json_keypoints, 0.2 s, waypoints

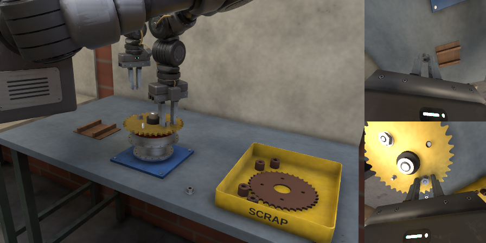R 429 -85 140, 0 0 -100, 100 -7 0, 28. L 474 206 183, -1 0 -100, -99 11 0, 16. Base. Camera -54 -786 471, 57 74 -36, 80 -60 3
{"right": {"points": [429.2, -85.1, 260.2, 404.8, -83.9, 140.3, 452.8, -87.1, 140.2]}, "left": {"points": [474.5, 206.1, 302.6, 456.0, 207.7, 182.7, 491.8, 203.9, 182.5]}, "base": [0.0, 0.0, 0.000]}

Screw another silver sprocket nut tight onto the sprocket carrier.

{"right": {"points": [428.8, -85.5, 260.2, 404.4, -84.2, 140.3, 452.5, -87.5, 140.1]}, "left": {"points": [474.0, 205.8, 303.1, 463.4, 206.6, 183.1, 483.5, 204.5, 183.0]}}
